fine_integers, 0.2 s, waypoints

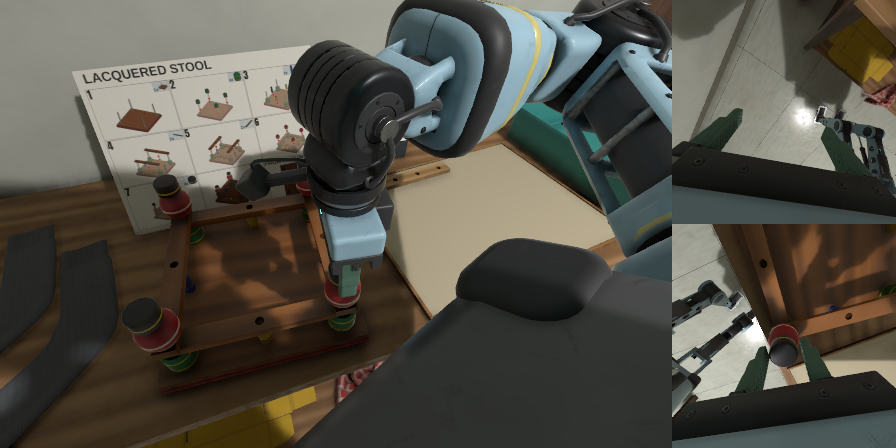R 353 -192 157, 0 1 -100, 89 -46 0, 44. L 303 548 156, 0 0 -100, 0 -100 0, 110. Base. Head -39 47. Camera 190 -50 468, 53 -43 -73, -63 -78 0
35321,-19208,15666,-26832,-16254,-78,4395,30328,54759,15578,-31415,-19,-2,11000,0,0,0,-6793,8188

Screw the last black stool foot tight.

35257,-19188,15673,-17154,-26316,-61,4395,30390,54753,15693,-31416,-18,-8,11000,17,26,6,-6781,8187
